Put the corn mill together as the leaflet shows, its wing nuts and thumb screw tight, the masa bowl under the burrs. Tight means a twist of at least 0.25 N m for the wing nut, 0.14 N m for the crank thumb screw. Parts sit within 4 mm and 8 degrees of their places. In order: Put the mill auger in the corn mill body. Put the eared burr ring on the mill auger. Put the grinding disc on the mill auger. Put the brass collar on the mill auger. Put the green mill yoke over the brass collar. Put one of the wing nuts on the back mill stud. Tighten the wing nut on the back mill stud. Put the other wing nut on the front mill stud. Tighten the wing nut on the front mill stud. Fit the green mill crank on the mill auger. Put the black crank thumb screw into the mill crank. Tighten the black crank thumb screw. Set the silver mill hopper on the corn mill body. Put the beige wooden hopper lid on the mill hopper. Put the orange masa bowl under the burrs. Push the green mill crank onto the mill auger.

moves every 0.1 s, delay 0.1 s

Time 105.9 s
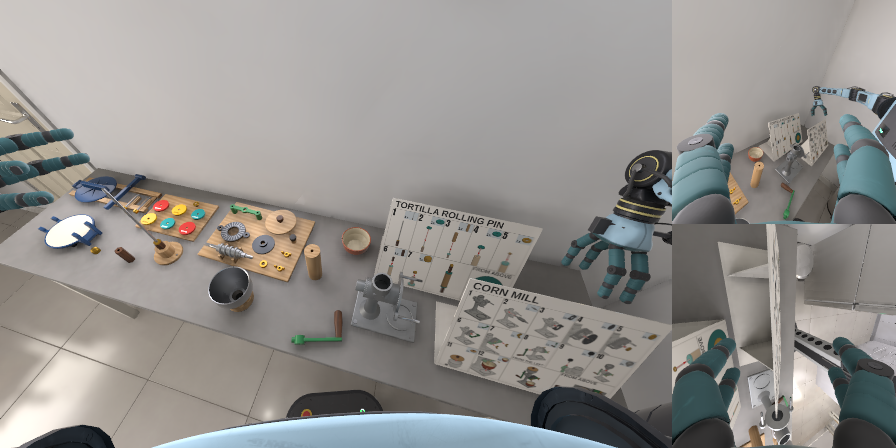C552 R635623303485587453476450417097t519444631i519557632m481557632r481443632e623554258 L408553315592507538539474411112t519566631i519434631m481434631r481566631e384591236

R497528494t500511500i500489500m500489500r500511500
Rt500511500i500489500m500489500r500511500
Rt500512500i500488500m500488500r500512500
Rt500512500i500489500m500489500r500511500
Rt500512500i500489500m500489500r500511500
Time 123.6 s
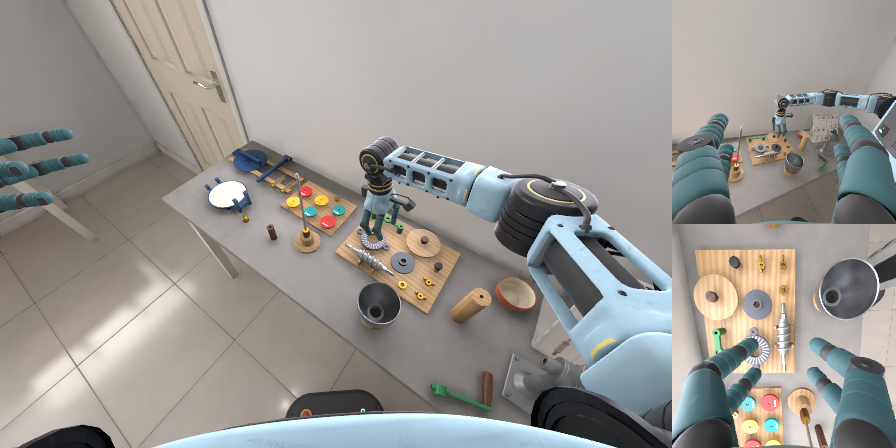C552 R533640353514598488437500423052t519466631i519534631m481534631r481466631e572567301 L408553315592507538539474411112t519566631i519434631m481434631r481566631e384590235

R501532499e498531500 L502532499e501530500
R501530499e499530500 L502529499e500529501
R501528499e499530500 L502528498e499529501
R501530499e499531500 L501530498e500530501
R501530499e499531500 L501530498e500530501
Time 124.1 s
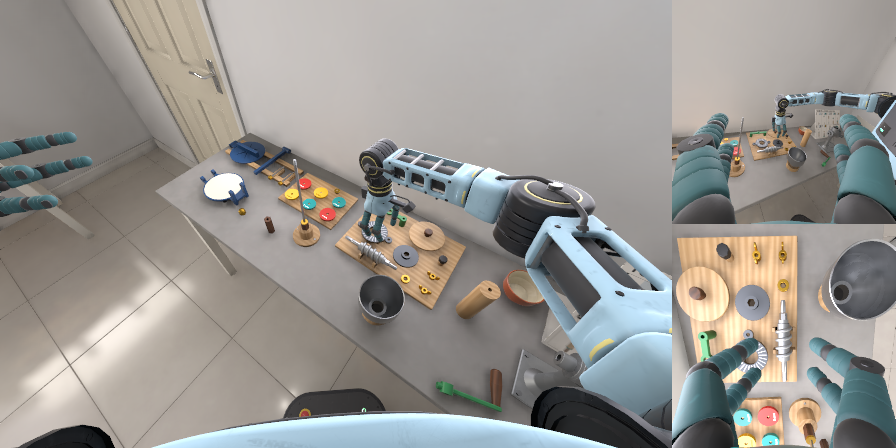C552 R533641353514598488436500423052t519466631i519534631m481534631r481466631e571568301 L408554315592507538539474411112t519566631i519434631m481434631r481566631e385590235

R501531498e499531500 L501531499e500530501
R501529498e499530500 L502529499e499529501
R501530498e499530500 L502529499e500529501
R502528499e499529500 L502528499e500528501
R502528499e499529500 L501527499e500527501
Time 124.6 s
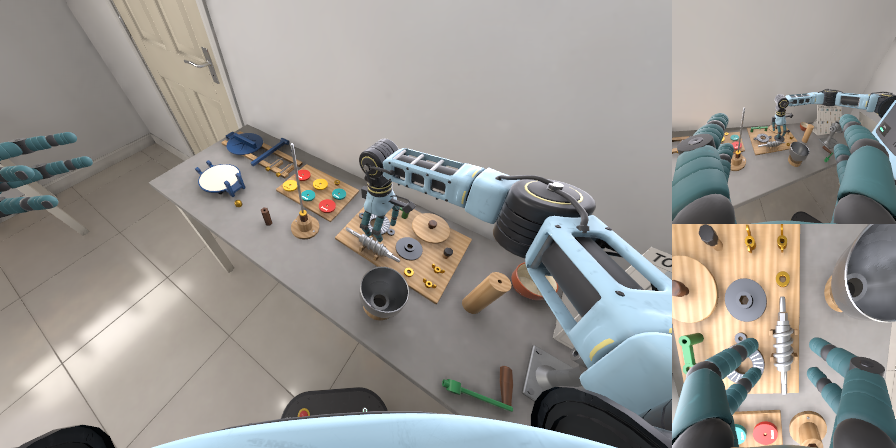C552 R533642353514598488436500423052t519466631i519534631m481534631r481466631e572568301 L408554315592507538539474411112t519566631i519434631m481434631r481566631e385591235

R501526499e499528500 L501526499e499527501
R501524499e500527500 L501523498e498526502
R501518499e500523501 L501518498e497522502
hold
R501504499
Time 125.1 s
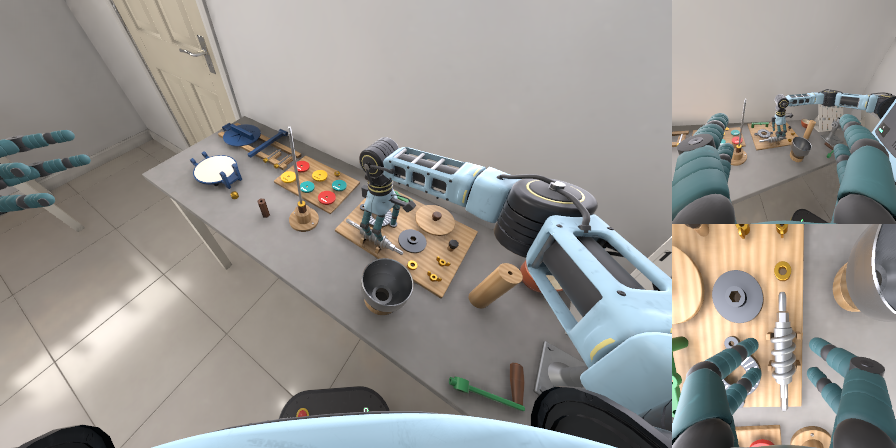C552 R533640353514598488436500423052t519466631i519534631m481534631r481466631e572568301 L408553315592507538539474412112t519566631i519434631m481434631r481566631e385590235

L502501499
hold
hold
hold
R505512497
R508523495501499500500
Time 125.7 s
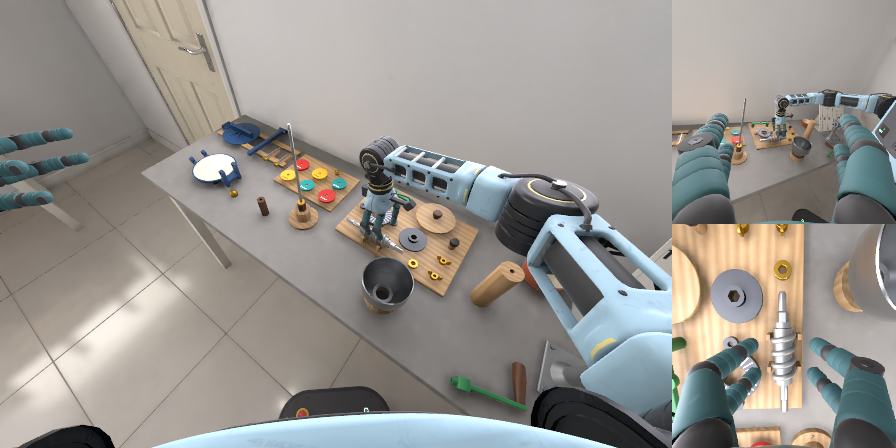C552 R533640353514598488436500423052t519466631i519534631m481534631r481466631e572568301 L408552315592507538539474411112t519566631i519434631m481434631r481566631e384591236

R510532493
R509534493
R507531494
R505526495
R503517497
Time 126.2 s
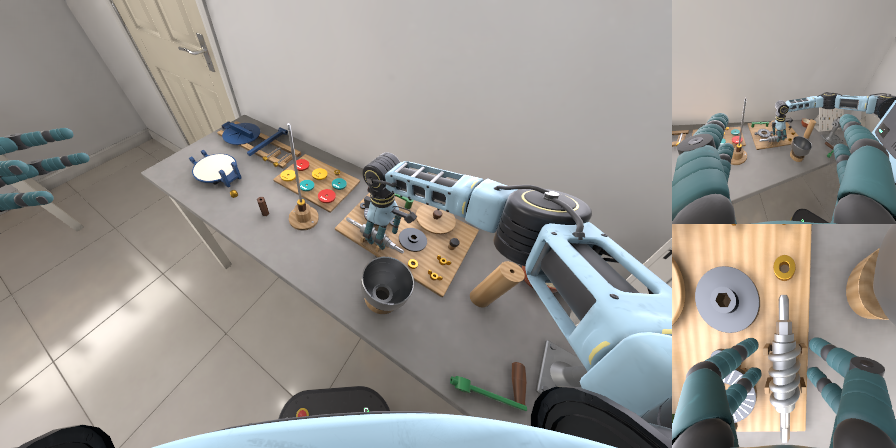C552 R535651351514598489437500422052t519466631i519534631m481534631r481466631e572573300 L408552315592507538539474411112t519566631i519434631m481434631r481566631e384591236

hold
hold
hold
hold
Rt500505500i500495500m500495500r500505500
hold
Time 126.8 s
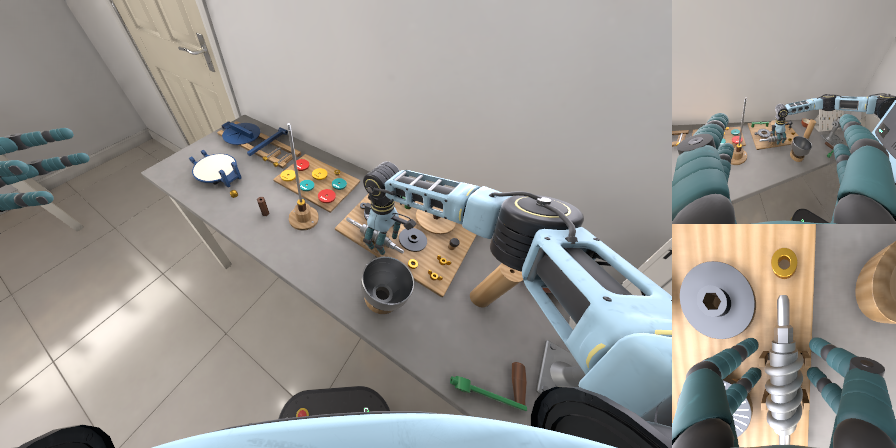C552 R536655351514598489437500422052t519466631i519534631m481534631r481466631e572575299 L408552315592507538539474411112t519566631i519434631m481434631r481566631e384591236

Rt500505500i500495500m500495500r500505500
Rt500505500i500495500m500495500r500505500
Rt500505500i500495500m500495500r500505500
Rt500506500i500495500m500495500r500505500
Rt500506500i500495500m500495500r500506500
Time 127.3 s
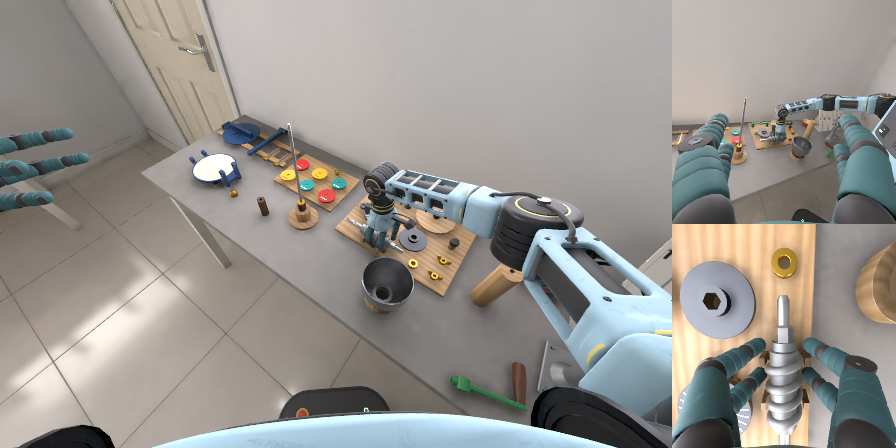C552 R536655351514598489437501422036t519474631i519527631m481527631r481473631e572575299 L408552315592507538539474411112t519566631i519434631m481434631r481566631e384591236

Rt500506500i500495500m500499500r500501500
Rt500506500i500495500
Rt500506500i500495500
Rt500506500i500495500
Rt500502500i500495500
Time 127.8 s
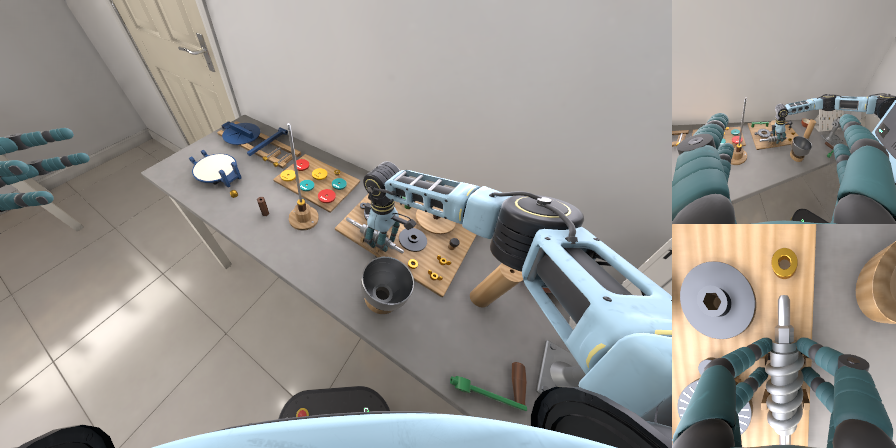C552 R536655351514598489437501422022t519482632i519520631m481527632r481474632e572575299 L408552315592507538539474411112t519566631i519434631m481434631r481566631e384591236

Rt500510496i500487495m500484496r500515496
Rt500519490i500474487m500470488r500529488
R501497499t500523488i500469483m500465484r500534484
R501487499t500517492i500475488m500472488r500527489
R501475499t500519491i500472486m500469486r500529487
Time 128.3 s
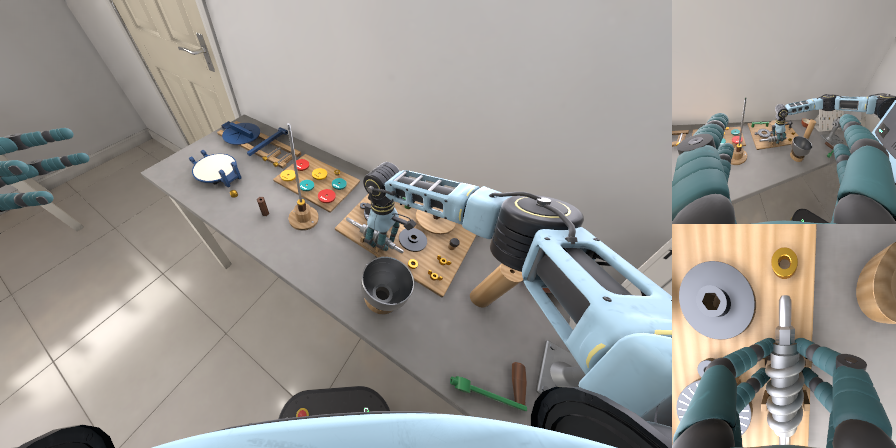C552 R536655350514598489437500422016t519485630i519517630m481524631r481477631e572575299 L408552315592507538539474412112t519566631i519434631m481434631r481566631e384591235

R501464499t500521490i500469483m500465483r500533484
R502458498500499501500t500523488i500466480m500462480r500536481
R506448494500495501500
R512440490500491501500
R518430486500485501500t500522489
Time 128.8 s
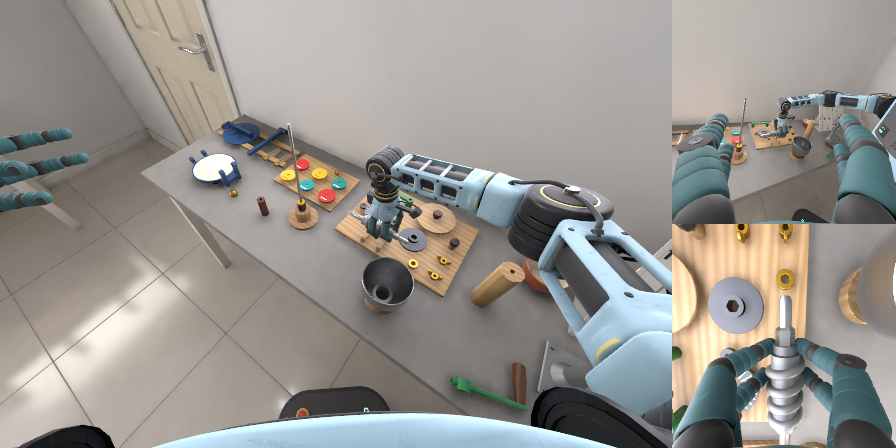C552 R537641350515598489439500421008t519489629i519513629m481523631r481479630e577569299 L408552315592507538539474411112t519566631i519434631m481434631r481566631e384591235

R522426483500481501500t500514493i500477486m500472484r500528484
R523427481500479501500t500515493m500483491r500519490
R520437484499481501500t500516493i500476486
R513459489t500492505i500508505m500513507r500488506
Rt500497504i500504504m500506506r500494505
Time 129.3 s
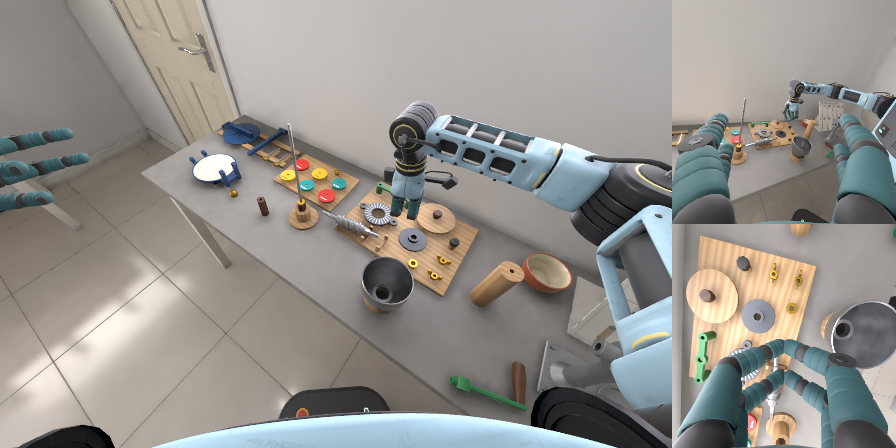C552 R544614344515599494460501408000t519495627i519506627m481506625r481495626e591558296 L408553315592507538539474411112t519566631i519434631m481434631r481566631e384591236

Rt500499503i500502503r500496505
Rt500503501i500499501m500500502
R501500499500500500500t500504500i500497501m500497501r500503501
Ri500496500m500496500r500505500 B504505500
Ri500496500m500495500r500505500 B514515500
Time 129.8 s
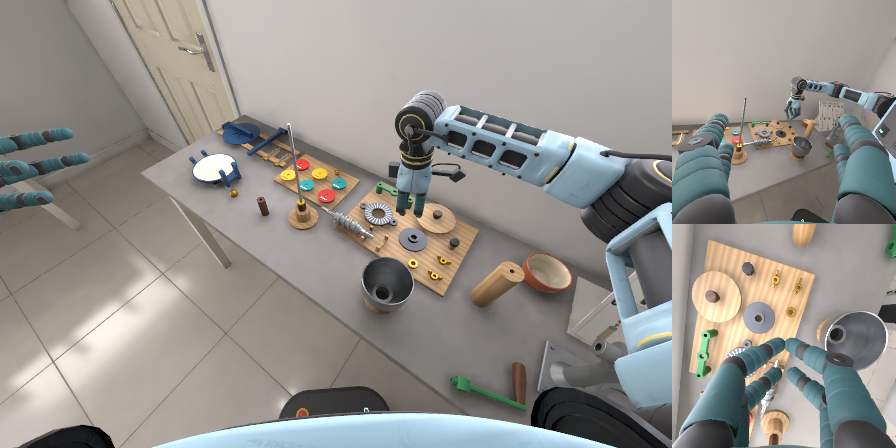C552 R545611343515599494463500407000t519494631i519508631m481510631r481491631e593556295 L408553315592507538539474411112t519566631i519434631m481434631r481566631e384591236

Rm500495500r500504500 B525527500
Rt500505498i500494497m500495498r500505498 B531534500
Ri500493497 B531534501
R498499500m500495497 B525527501
B513514500
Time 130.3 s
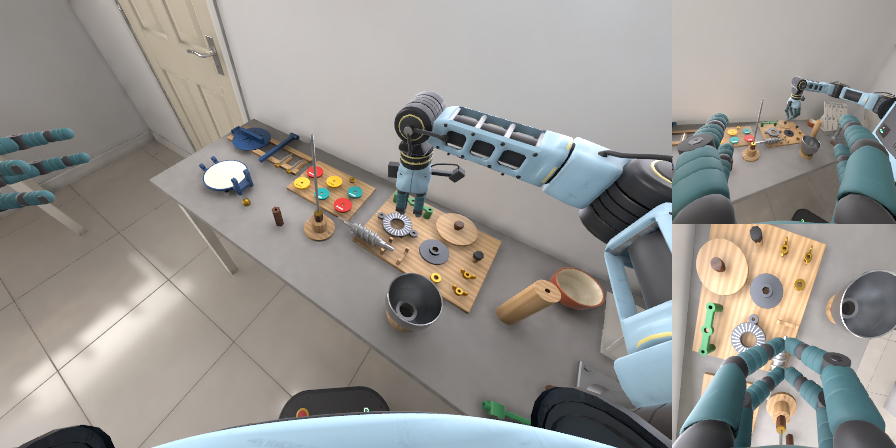C553 R546612343516599493462500407000t519495631i519507631m481507631r481494631e596556292 L408553315592507538539473412112t519566631i519434631m481434631r481566631e387591233

hold
Rt500504498m500496498
Ri500494497
hold
Rt500503498
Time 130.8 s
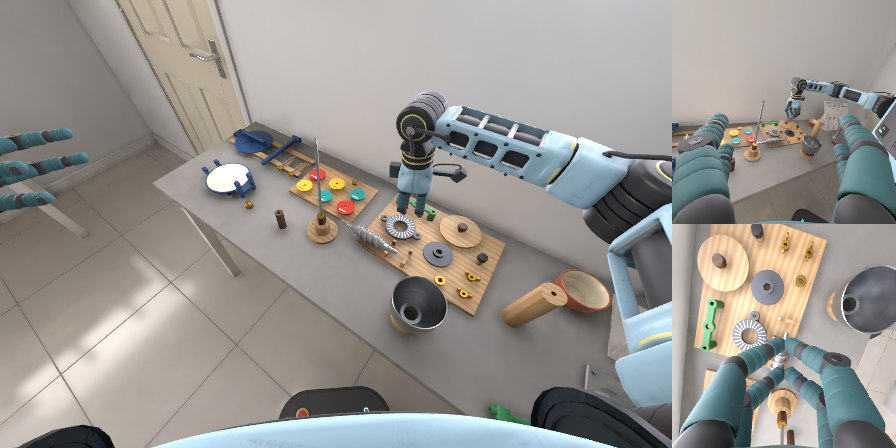C552 R545611344515599494462500407000t519495631i519507631m481507631r481494631e592556296 L408552315592507538539475411112t519566631i519434631m481434631r481566631e383591237

Ri500495497
Ri500495498
hold
hold
Rt500503499i500495498m500496498
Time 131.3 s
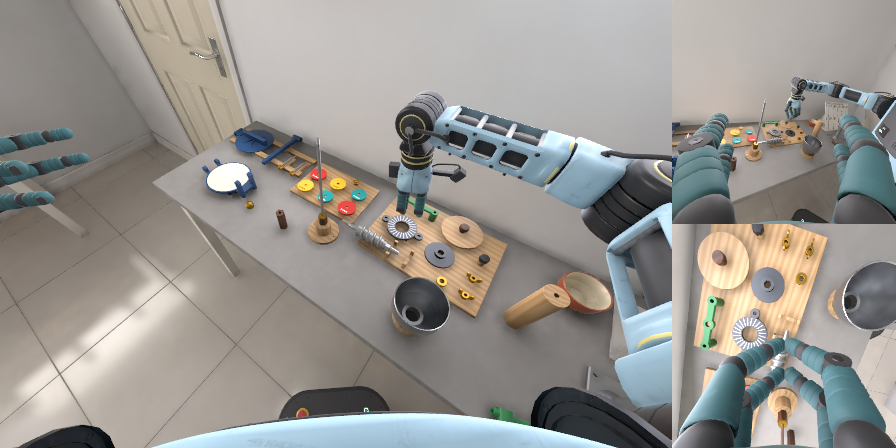C552 R545611343515599494462500407000t519495631i519507631m481507631r481494631e593556295 L408552315592507538539474411112t519566631i519434631m481434631r481566631e384591236

hold
Rr500503498
hold
R499504500500501500500t500501499i500497498m500498499r500502498
R494516504500504500500t500490501i500508501m500508501r500491501
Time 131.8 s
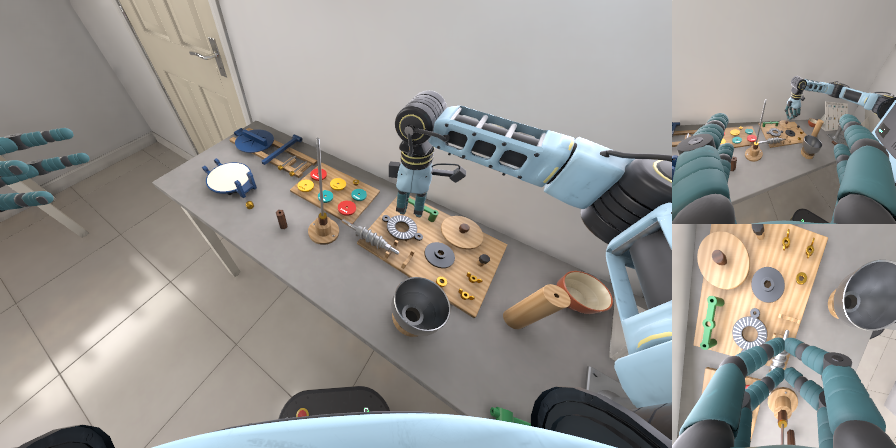C552 R545611343515599494462500407000t519494631i519507631m481507630r481494631e593556295 L408553315592507538539474411112t519566631i519434631m481434631r481566631e384591236

R486532509500507500500t500476501i500523501m500522501r500478501
R479547514500512500500t500471500i500528500m500527500r500472500
R474556516500515499500t500479499m500521500r500478500
R473559517500517499500t500490499r500488499
R475555515501516499500t500498500
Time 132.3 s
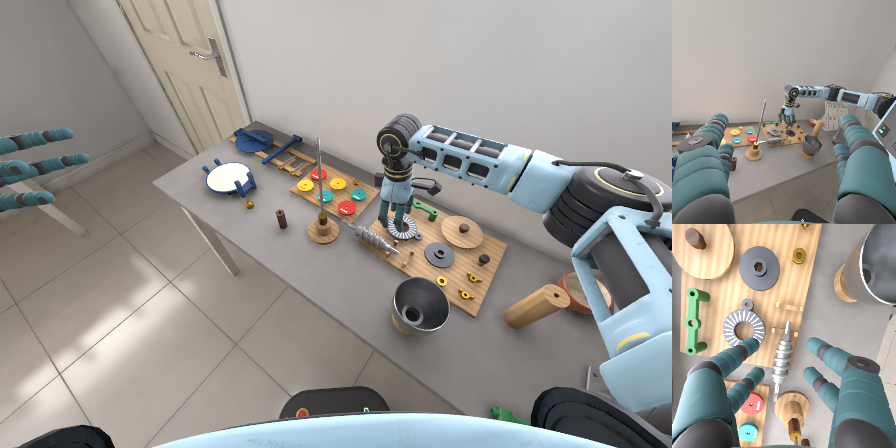C552 R538626348515598490451499413051t519465631i519533631m481532631r481468631e585561298 L408553315592507538539474412112t519566631i519434631m481434631r481566631e384591236

R479546512501513500500i500501500
R485535509502509500500
hold
R496510502t500501500i500499500
hold
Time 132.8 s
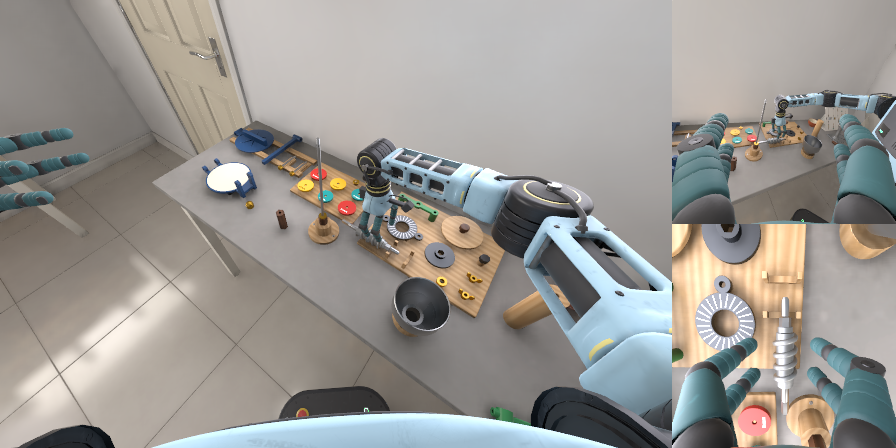C552 R532641353514598488439500421054t519465631i519535631m481534631r481465631e571569301 L408553315592507538539474412112t519566631i519434631m481434631r481566631e384591236

hold
hold
R502511497500500500500
R504522495
R505532494
R506533494
